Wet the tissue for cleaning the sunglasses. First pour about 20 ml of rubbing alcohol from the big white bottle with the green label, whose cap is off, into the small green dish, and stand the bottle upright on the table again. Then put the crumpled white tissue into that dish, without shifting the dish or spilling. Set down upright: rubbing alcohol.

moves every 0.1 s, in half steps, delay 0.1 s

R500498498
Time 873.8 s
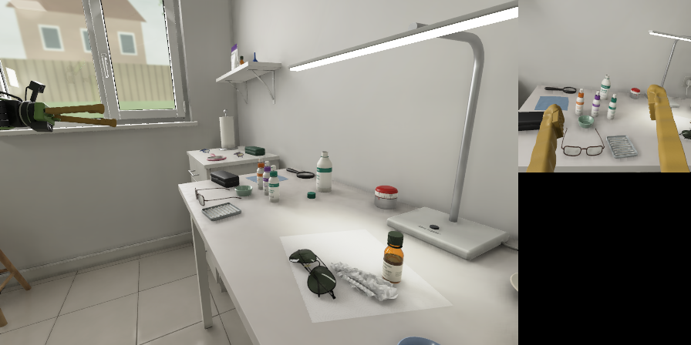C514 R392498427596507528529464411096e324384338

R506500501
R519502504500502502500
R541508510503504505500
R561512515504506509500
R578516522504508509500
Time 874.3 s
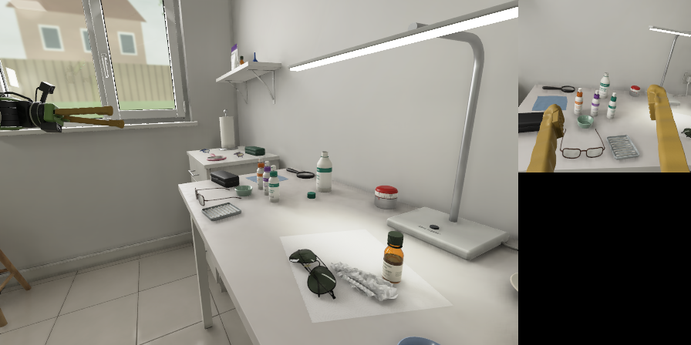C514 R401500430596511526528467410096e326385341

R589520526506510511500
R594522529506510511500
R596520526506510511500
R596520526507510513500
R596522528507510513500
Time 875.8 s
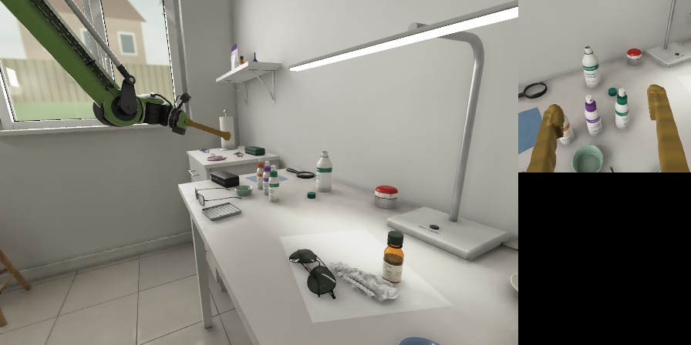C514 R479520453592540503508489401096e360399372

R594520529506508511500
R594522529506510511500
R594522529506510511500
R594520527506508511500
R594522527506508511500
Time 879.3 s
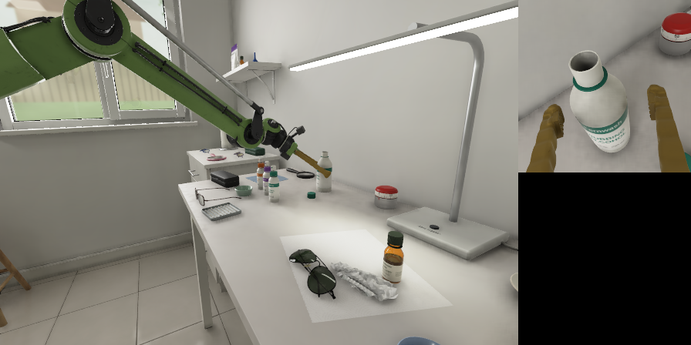C514 R560555468581559494492500400096e410450392

R500498498500500500460
R500498498500500500460
R500498498500500500460
hold
R500498498500500500460
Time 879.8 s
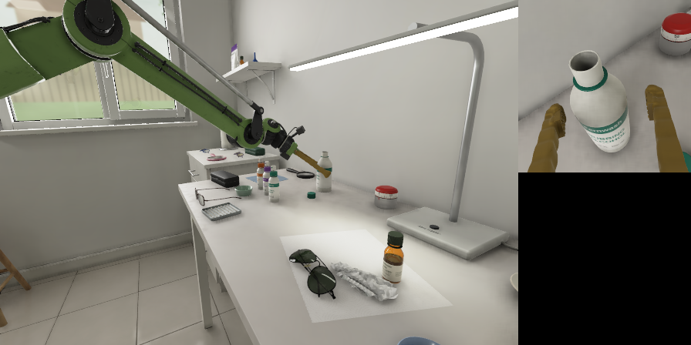C514 R560556468581559494492500400084e410450392

R500496498500500500465
hold
hold
hold
hold
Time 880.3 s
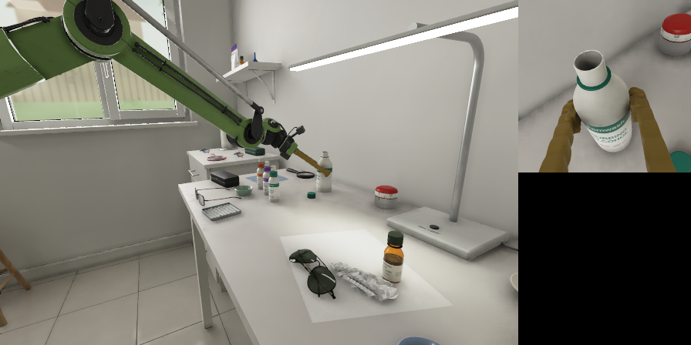C514 R560555468581559493492500400054e410450392

hold
R500498498502500500495
hold
R500498498500500500500
hold
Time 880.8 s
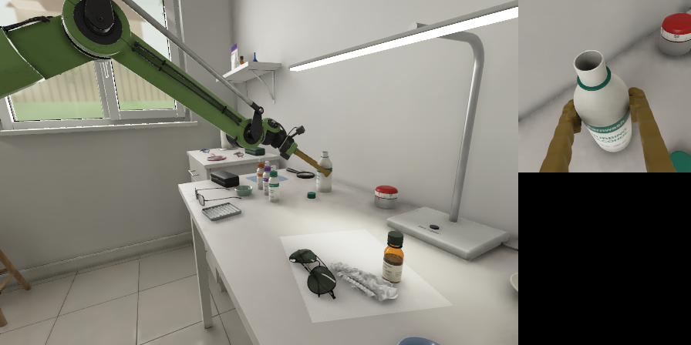C514 R560555468581559494492500400053e410450392

hold
hold
R498484500
R491466506
R475448516506502499500
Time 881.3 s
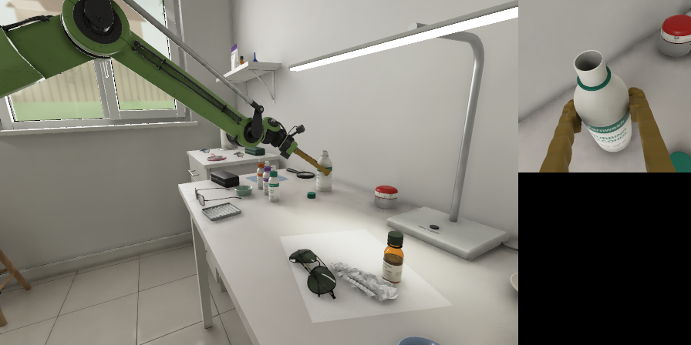C514 R559552468580559494492500400053e409448392

R461440527512506499500
R440448544518510500500
R424464557525512501500
R416476563529514500500
R414480564531514501500
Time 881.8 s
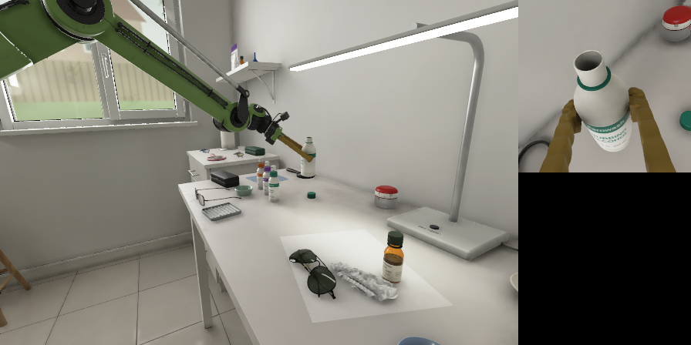C514 R542541481580560497483519403053e399437394

R414480564533514501500
R413482560533514501500
R412486556531514501500
R411490550531512501500
R410494538531512503500
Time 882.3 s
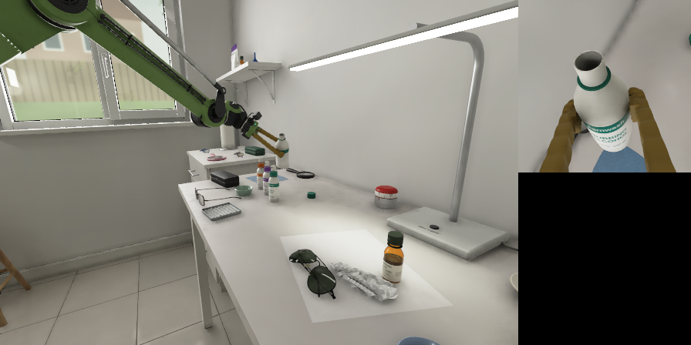C514 R520538496580560504471544415053e389431398

R409500526529512504500
R410508511528510504500
R415516496528510506500
R424522480526510507500
R434528471524508507500
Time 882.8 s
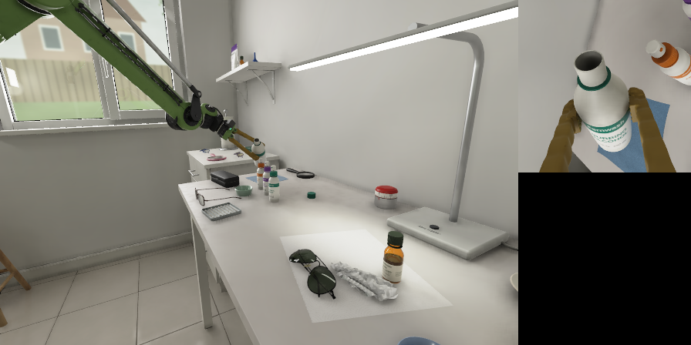C514 R495542500579560513461565435053e376422397

R451532462524506505500
R465534452522506506500
R481534449518506506500
R491532451513504505500
R499526457511504504500
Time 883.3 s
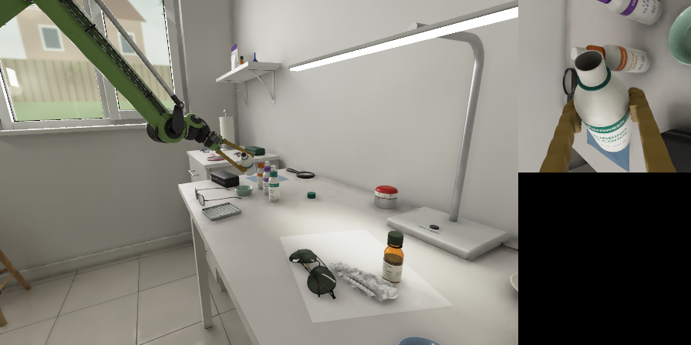C514 R486550489577560520456574449053e375418393

R503520467509504502500
R502510481
hold
hold
hold
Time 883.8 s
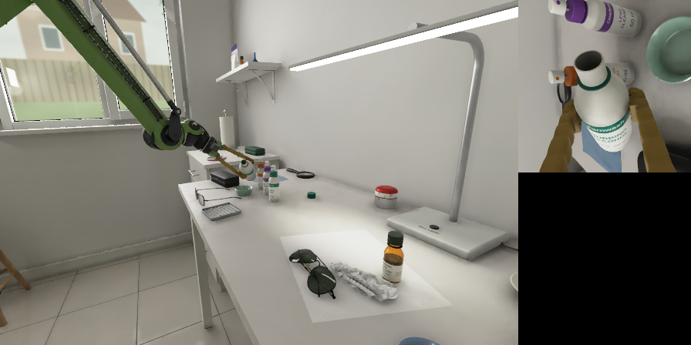C514 R486554483577560522454576454053e377418392

R499502504510500500500
R500508508518500498500
R500512508526498496500
R497514507530498498500
R498518502532500497500
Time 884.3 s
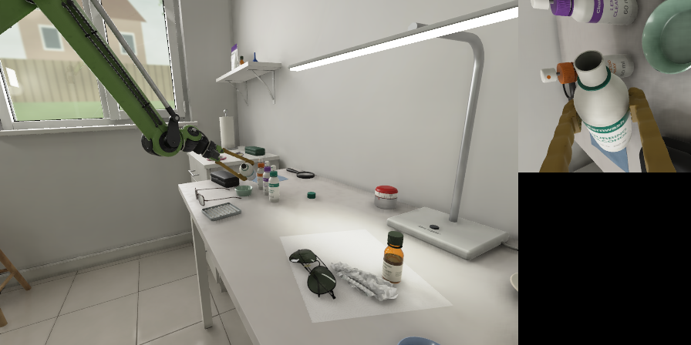C514 R486557485578555531455583466053e379420393

R498520502532500497500
R500516502532500497500
R498510500530500498500
R500504500528500498500
R500498498526500498500
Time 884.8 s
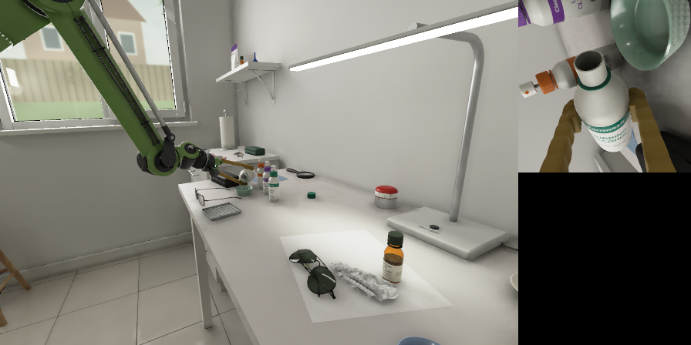C514 R486562486579540546458591494053e385428397

R499498496520500498500
R500498498516500499500
R500496498
hold
hold
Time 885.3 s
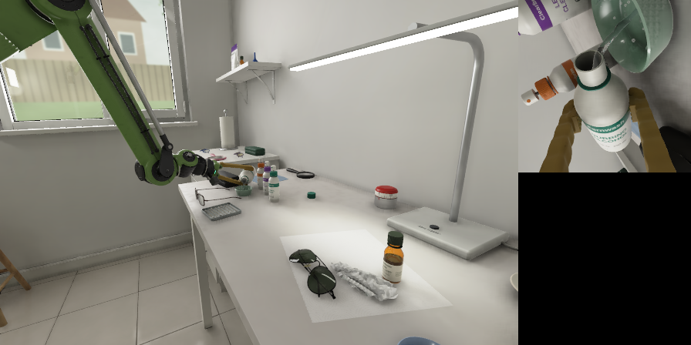C514 R486561486580533550459591505053e388430397

R500498498
hold
R500498498502500500500
hold
hold
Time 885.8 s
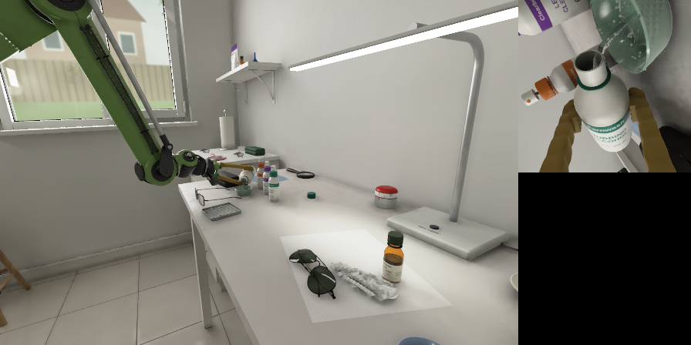C514 R486562486580533550459591505053e388430397

hold
hold
hold
hold
R500496498490500500500
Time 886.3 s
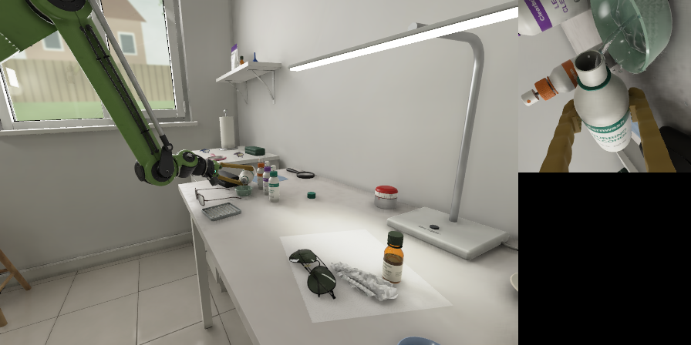C514 R486562486580533550459591505053e388430397

R500498500478500501500
R500496500472500502500
R500494498470500504500
R499484496468500505500
R499476494468500503500
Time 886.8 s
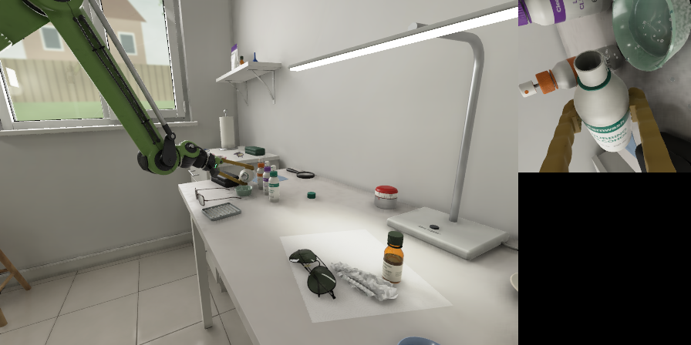C514 R486561486578547540456588481053e383425395

R499474494468500503500
R501476494470500502500
R503480493472500502500
R502484491476500501500
R501488494484500499500
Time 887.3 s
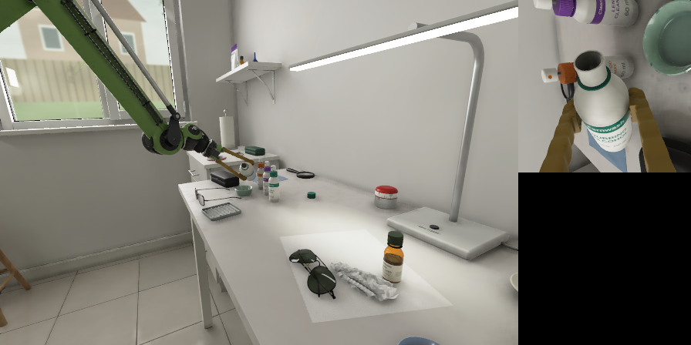C514 R486556485577558526454579459053e379420393

R499492496490502500500
hold
hold
hold
hold
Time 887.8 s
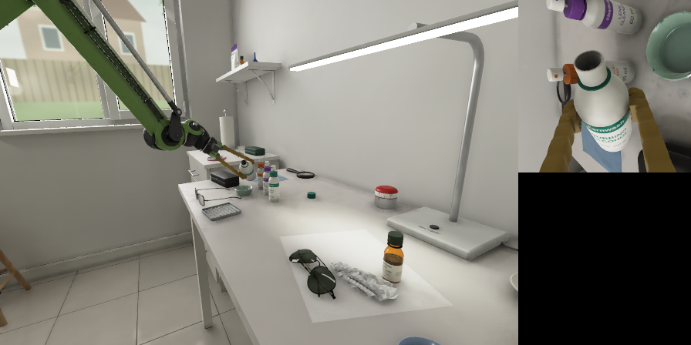C514 R486555484577560522454576454053e377419393

hold
R500496498500498500500
hold
hold
R500498498
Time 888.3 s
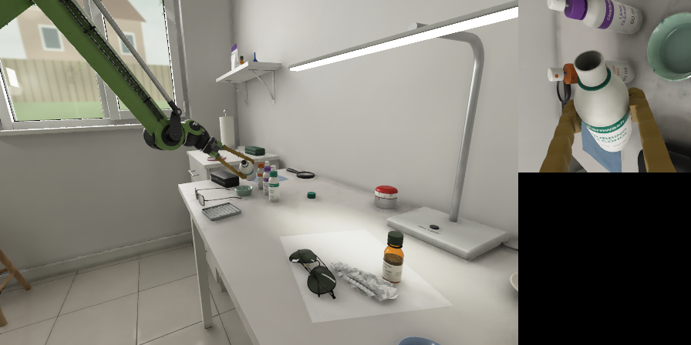C514 R486555484577560522454576454053e377419392

hold
hold
R500500502508500500500
R499506504518500498500
R499512504526500496500
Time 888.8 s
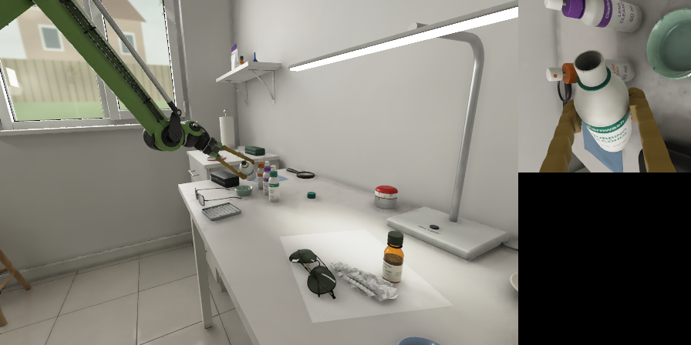C514 R486556485577558526454579459053e378419393

R499514504532500497500
R498518502532500497500
R498518500532500497500
R498516502532500497500
R500510500532500497500
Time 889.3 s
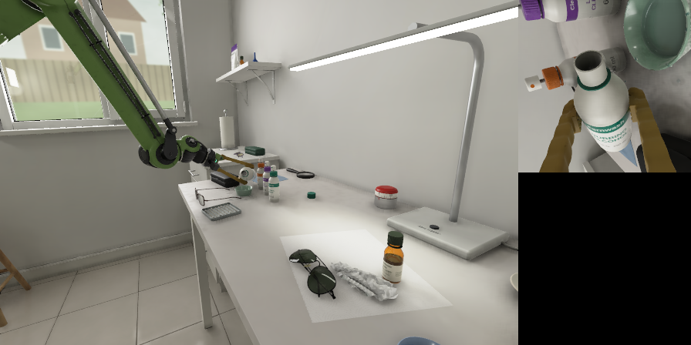C514 R486561486579545541457589484053e384425395

R500504500528500498500
R500498498526500498500
R500496498522500497500
R500498498516500499500
R499498496508500498500
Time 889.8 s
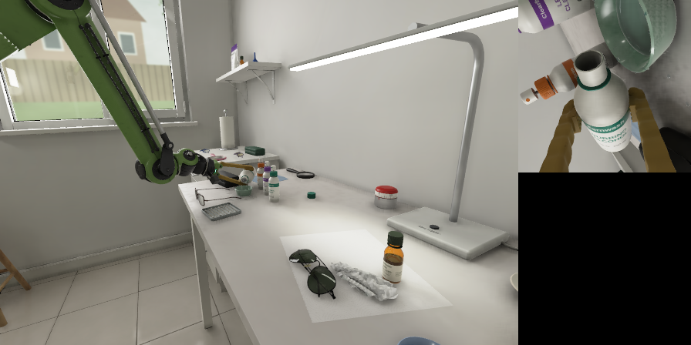C514 R486562486580533550459591505053e388430397

hold
hold
hold
R500496500488500503500
R500498500476500503500
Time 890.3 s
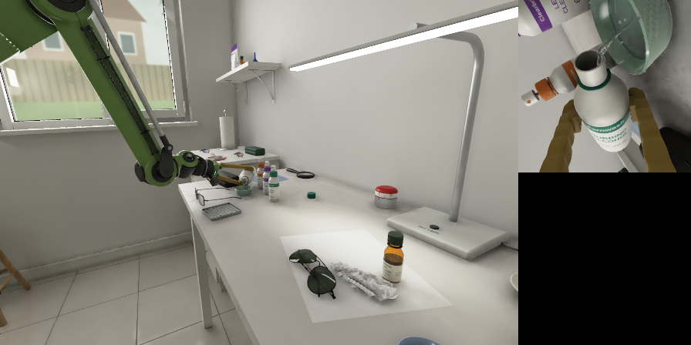C514 R486562486580535549459591502053e387430397

R500496498470500502500
R500494498470500502500
R499484496468500503500
R499476496468500503500
R499474494470500502500
